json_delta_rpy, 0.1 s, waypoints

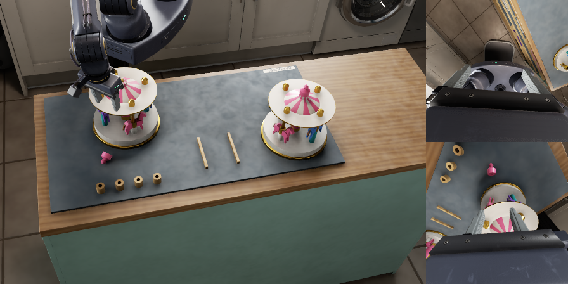R 264 -585 207, 1 16 -99, -100 6 0, 52. L 304 54 423, 0 0 -100, 0 -100 0, 110. Base. Camera 919 -1418 1276, -24 60 -76, 90 42 6

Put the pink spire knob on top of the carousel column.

{"right": {"position": {"x": 8.6, "y": -46.3, "z": -68.0}, "rotation": {"roll": 4.0, "pitch": -0.2, "yaw": -0.9}}, "left": {"position": {"x": 0.6, "y": -0.5, "z": 0.1}}, "base": {"forward": 0.0, "left": -0.4, "turn_left": 0.1}}
